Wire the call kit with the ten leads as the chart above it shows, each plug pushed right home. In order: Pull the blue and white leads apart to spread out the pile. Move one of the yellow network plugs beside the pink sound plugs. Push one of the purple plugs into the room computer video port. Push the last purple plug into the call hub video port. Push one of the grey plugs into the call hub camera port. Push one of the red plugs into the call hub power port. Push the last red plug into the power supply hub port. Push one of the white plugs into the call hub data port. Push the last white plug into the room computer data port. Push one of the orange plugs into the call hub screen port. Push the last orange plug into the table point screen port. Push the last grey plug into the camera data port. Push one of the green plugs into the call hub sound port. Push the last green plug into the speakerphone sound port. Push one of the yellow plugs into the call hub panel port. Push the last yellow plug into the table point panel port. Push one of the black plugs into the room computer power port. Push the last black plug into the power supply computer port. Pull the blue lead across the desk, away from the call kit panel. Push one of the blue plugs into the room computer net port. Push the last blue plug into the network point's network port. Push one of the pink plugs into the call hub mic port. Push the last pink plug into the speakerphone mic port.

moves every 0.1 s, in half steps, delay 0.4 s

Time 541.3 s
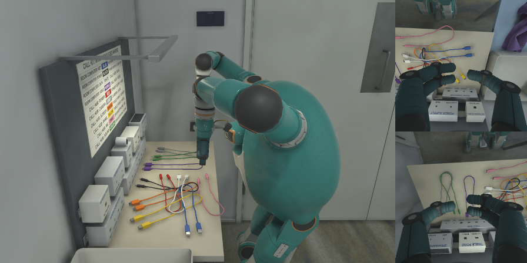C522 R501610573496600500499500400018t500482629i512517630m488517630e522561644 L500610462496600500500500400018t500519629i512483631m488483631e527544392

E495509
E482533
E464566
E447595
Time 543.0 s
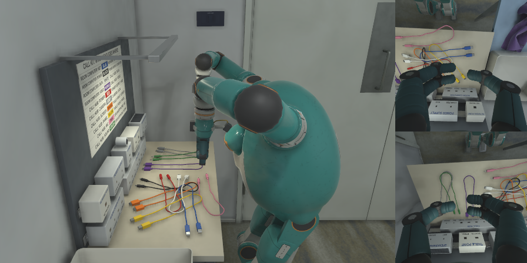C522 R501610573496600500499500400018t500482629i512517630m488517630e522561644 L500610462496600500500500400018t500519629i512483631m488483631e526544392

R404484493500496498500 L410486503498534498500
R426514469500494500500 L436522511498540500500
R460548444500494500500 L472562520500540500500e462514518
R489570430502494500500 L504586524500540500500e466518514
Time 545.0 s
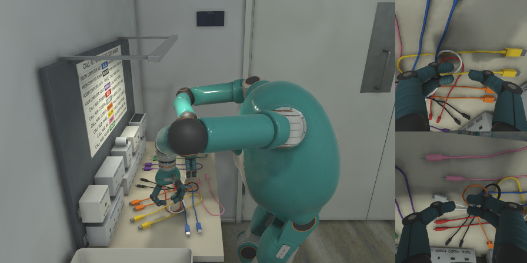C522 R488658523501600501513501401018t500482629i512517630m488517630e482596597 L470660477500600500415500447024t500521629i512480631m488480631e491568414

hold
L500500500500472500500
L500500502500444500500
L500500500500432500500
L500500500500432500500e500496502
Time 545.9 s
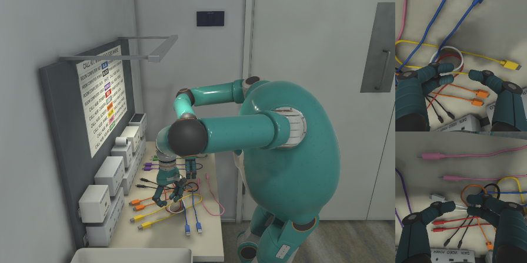C522 R488658522501600501513501401018t500482629i512517630m488517630e482597596 L470660477500600499437500422024t500521629i512480631m488480631e491569414

L500500500500432500500
L500500500500432500500
L498498500500432500500
L500500500500430500500e500496502
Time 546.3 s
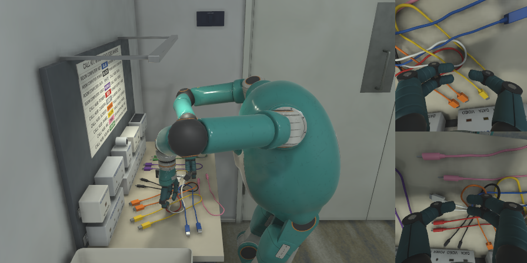C522 R488658522501600501513501401018t500482629i512517630m488517630e482597596 L470660477501600500484500401024t500521629i512480631m488480631e491569414

L500500500500430500500
L500500500502432500500
L500502500502432500500
L498500500500432500500e500498502
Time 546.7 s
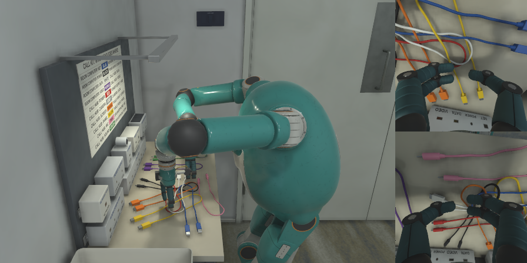C522 R488658522501600501513501401018t500482629i512517630m488517630e482597596 L470660477501600499533499406024t500521629i512480631m488480631e491569414

L500500500500432500500
L500498500500430500500
L500500500500430500500
L498500500500432500500e498496502
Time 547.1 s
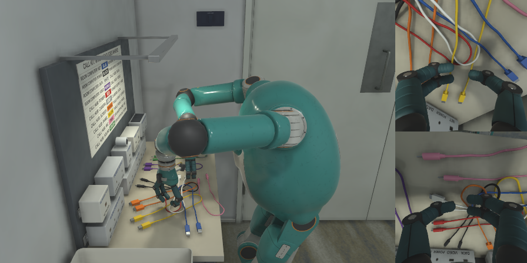C522 R488658522501600501513501401018t500482629i512517630m488517630e482597596 L470660477501600500576500434024t500521629i512480631m488480631e491569414

L500500500500432500500
L500500500500432500500
L498498500500432500500
L500500500500436500500
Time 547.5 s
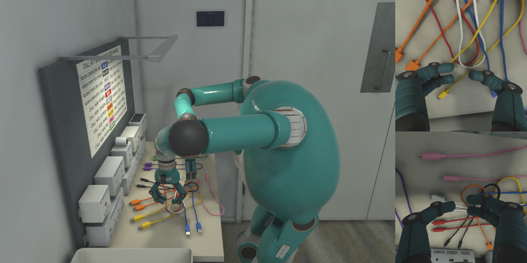C522 R488658522501600501513501401018t500482629i512517630m488517630e483597596 L470660477501600500598499480024t500521629i512480631m488480631e491569414

L500500500500460500500
hold
L500500500500498500500
hold
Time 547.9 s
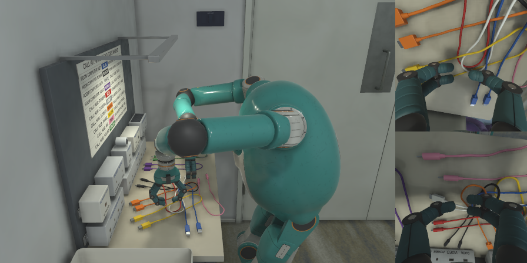C522 R488658522501600501513501401018t500482629i512517630m488517630e482597596 L470660477501600500595499530024t500521629i512480631m488480631e491569414

hold
R500518498500510500500 L500514500500490500500e498500502
R502536498500518500500 L500528500502478500500
R502544498500518500500 L500534500500476500500
R500542498500514500500 L502534498500480502500
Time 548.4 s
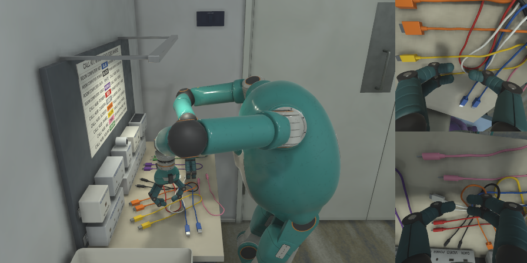C522 R488658522501600501513501401018t500482629i512517630m488517630e482597596 L470660477501600499588500547024t500521629i512480631m488480631e491569414

R500536498500510500500 L502532500500488502500
R500528500 L500528500
R500516500 L498516500
L500506500
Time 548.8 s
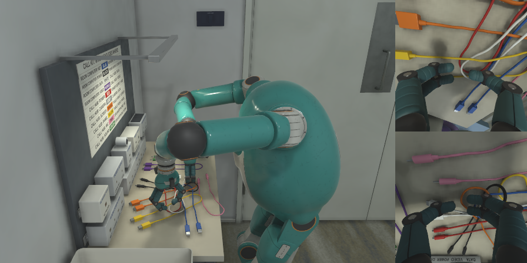C522 R488664522501600501503501400018t500482629i512517630m488517630e483601596 L470664477501600500582499557024t500521629i512480631m488480631e490572415

R500502500
Rm500500501
Li500499500m500499500
hold
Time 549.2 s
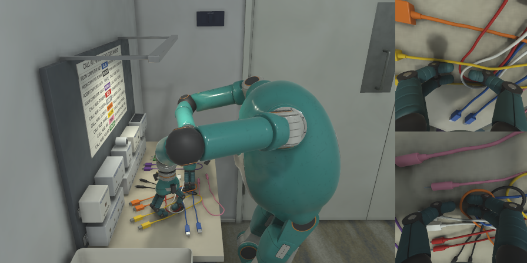C522 R488670522501600501499501400018t500482629i512517630m488517630e484604596 L470670477500600499579500562023t500521629i512480631m488481631e489575415

Rt500503500i500497500m500497500 Lt500496500i500503500m500503500
Rt500505500i500496500m500495500 Lt500495500i500505500m500505500
Ri500496500
Rt500504500i500496500m500495500 Lt500497500i500505500m500505500
Rt500503500i500496500m500495500 Lt500498501i500505501m500504501
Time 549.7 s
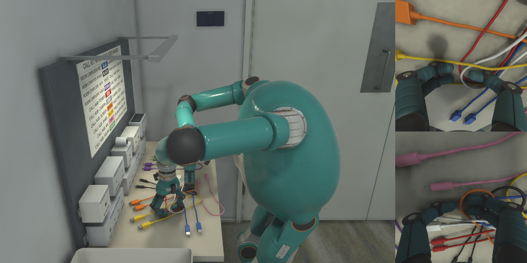C522 R488670522501600501499501400018t500482629i512517630m488517630e484605596 L470670477500600500579500562024t500521629i512480630m488480630e489575415

Rt500503500i500496500m500495500 Lt500498501m500504501
Rt500503500i500495500m500495500 Lt500497500i500505500m500505500
Rt500504500i500495500m500495500 Lt500496500i500505500m500505500
Rt500504500i500495500m500495500 Lt500496500i500505500m500505500
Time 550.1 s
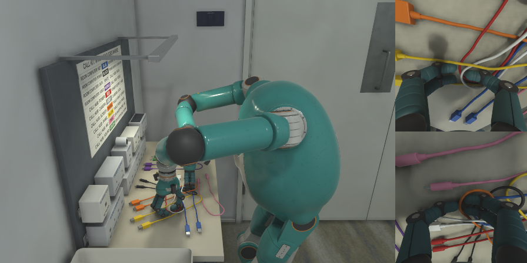C522 R488670522501600501499501400008t500487629i512513630m488513630e484605596 L470670477500600500579500562013t500516629i512486630m488486630e489575415

Rt500505500i500495500m500495500 Lt500496500i500505500m500505500
Rt500500499i500494499m500500499 Lt500496500i500505500m500505500
Ri500494499 Lt500496500i500505500m500505500
Ri500493499 Lt500498500i500505500m500505500
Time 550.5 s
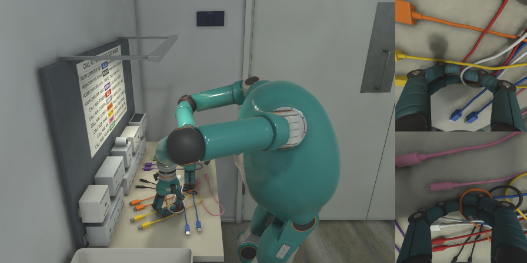C522 R488670522501600501499501400002t500490630i512509631m488509631e484604596 L470670477500600500579500562004t500512629i512492630m488491630e489575415

Rt500508495i500494496m500494497 Lt500497498i500503498m500503498
Rt500516489i500489491m500487493 Lt500488492i500510494m500509494
Rt500522483i500485487m500482489 Lt500481486i500515489m500515489
Rt500519485i500485489 Lt500479484i500517488m500517488
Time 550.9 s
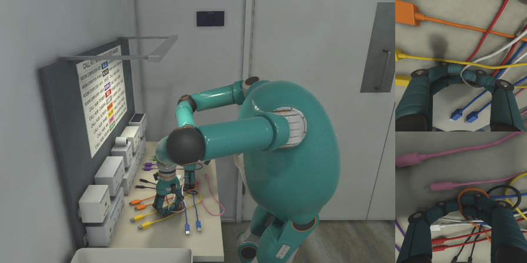C522 R488670522500600501499501400001t500489630i512505631m488509630e484604596 L470670477500600500579500562000t500510630i512495631m488495631e489575415

Rt500516488i500486491m500486491
Ri500487492
Li500517488
Rm500487493
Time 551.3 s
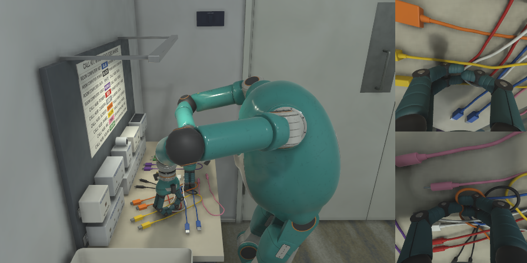C522 R488670522501600501499501400000t500495626i512502628m488505628e484605596 L470670477500600500579500562000t500508629i512497630m488497630e489575415

R500498500t500514490
R500488500 L500496500
R500476500 L500488500
R500468500t500514490 L500482500
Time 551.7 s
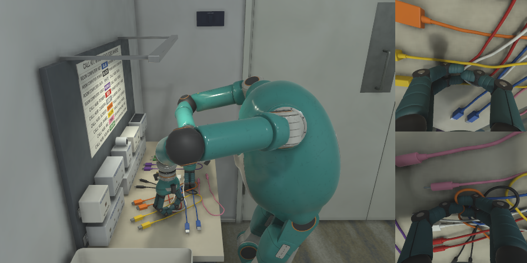C522 R488670522501600501499501400000t500496625i512501627m488504627e484605596 L470670477500600500579500562000t500508629i512497630m488497630e489575415

R500466500 L500480500
R500476500m500487492
Rt500514490
L500500500
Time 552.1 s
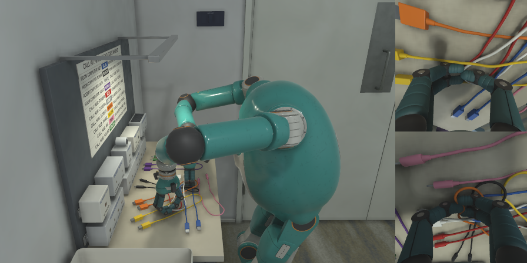C522 R488667522501600501499501400000t500496625i512501627m488504628e484603596 L470668477500600500579500561000t500508629i512497630m488497630e489574415

hold
hold
hold
hold
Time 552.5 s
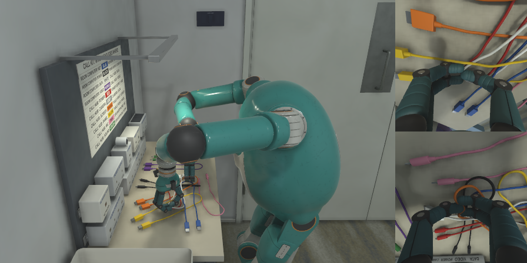C522 R488663522501600501499501400000t500497625i512501627m488504628e483601596 L470666477500600500579500561000t500508629i512497630m488497630e490573415

hold
L500492482
L500482464
L500478454e528476464
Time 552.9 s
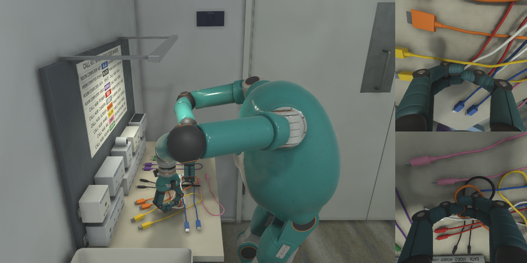C522 R488663522501600501499501400000t500497625i512501627m488503628e483601596 L470666477500600500579500561000t500508629i512497630m488497630e490573415

L502480450
L500484448
L500486446
L500492444
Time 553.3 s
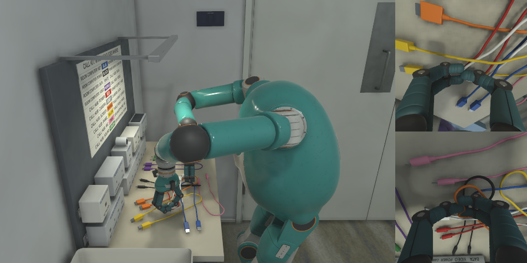C522 R488663522501600501499501400000t500497625i512501627m488503628e483601596 L470663472500600500579500562000t500508629i512497630m488497630e492572411

L500496444
Ri500487492 L498498444
L498498446
L498498448
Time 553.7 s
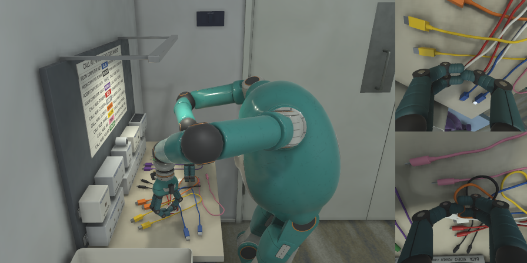C522 R488663522501600501499501400000t500497625i512501627m488503628e483601596 L470660461500600500579500562000t500508629i512497630m488498630e499568403

L500498454
L500500472
Le502492502
hold
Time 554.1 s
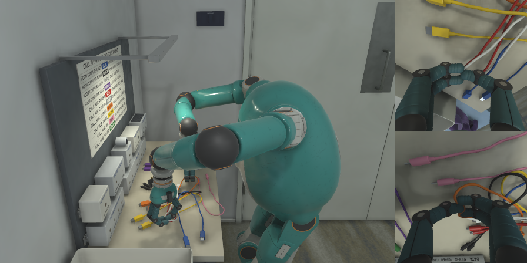C522 R488663522501600501499501400000t500497625i512501627m488503628e483601596 L470660449500600500579500561000t500508629i512497630m488498630e507567396

hold
R502502500
hold
hold
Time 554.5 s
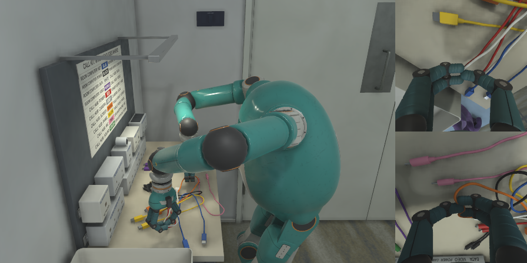C522 R488663522500600501499501400000t500497625i512501627m488503628e483601596 L470659444500600500579500562000t500508629i512497630m488498630e511566393

hold
hold
R496486498 L498494484
R492470498 L498488468
